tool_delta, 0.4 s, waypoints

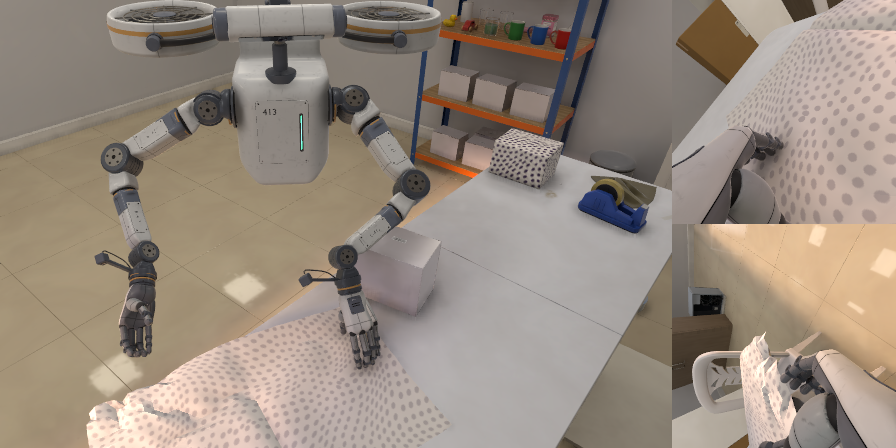R -423 850 782, 52 -6 -85, -46 82 -34, 70, tips 15 5 124, 21 89 126, 4 89 125, -13 90 122, -28 92 108. L 56 940 842, 2 100 -1, -35 2 94, 96, tips 16 9 123, 21 -106 124, 4 -106 125, -13 -107 122, -28 -103 103. Camera 1694, 1 57 82, 100 -2 0

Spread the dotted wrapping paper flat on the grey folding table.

R500500500500500500501t500500500i500500500m500499500r500499500l500500500 L499502503499500500499t500499500i500500500m500503501r500501500l500499499
